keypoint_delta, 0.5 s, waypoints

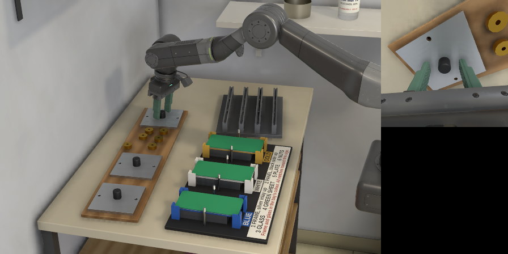R -111 909 1833, -12 99 7, -55 0 -84, 50. Base. Camera 948, -1 47 88, 100 2 0

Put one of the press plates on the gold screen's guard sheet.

R500503500478500467522500534 B500500500
